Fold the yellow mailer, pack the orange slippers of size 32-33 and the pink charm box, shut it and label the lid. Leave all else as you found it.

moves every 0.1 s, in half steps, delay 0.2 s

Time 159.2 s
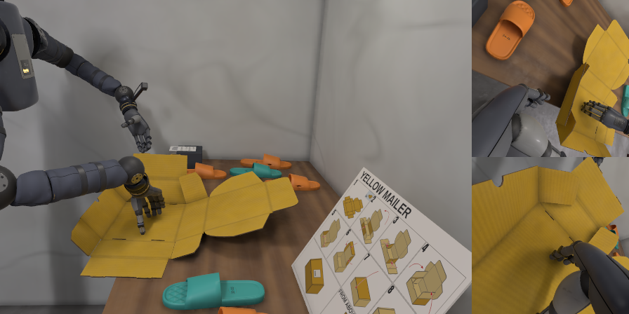C515 R440623516516599502498498600096t516490622i521600626m504607625r487607622l472604602e382569434 L413579598501531405434429476096t515512623i521394624m504394625r487394621l472397603e326514659

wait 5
Ri501492502
hold
Ri501493501
hold
Ri501494501
hold
Ri501492502
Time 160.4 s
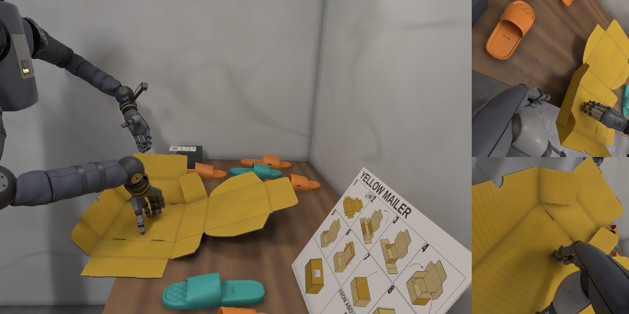C515 R440623516516599502498498600096t516490623i520600626m504607625r487607622l472604602e382569434 L413579598501531405434429476096t515512623i521394624m504394625r487394621l472397603e326514659

hold
Rt503501500
L502492499
Ri502491502 L504468498
L506442494502502499500
L513420486503506496500
R500512491496500505500 L524418473506514490500
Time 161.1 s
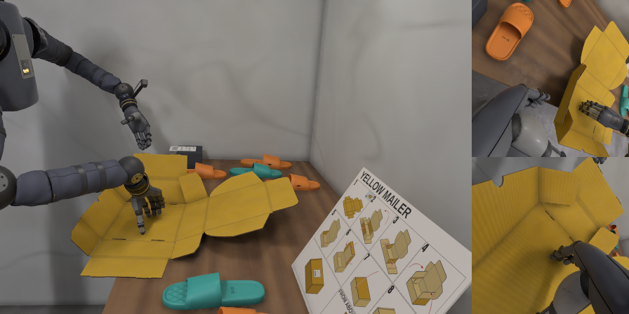C515 R440623516516599502498498600096t516490622i521600626m504607625r487607622l472604602e382569434 L414574598501531405434429476096t515512623i521394624m504394625r487394621l472397603e326512659

R509488488496500509500 L543442458511530478500
R520458482495502516500 L559468445515544469500e570552494
R533426477499504523500t498498500i500499500 L564480438517548464500
R537416471502512529500t497497501i499511498 L563482436518548463500
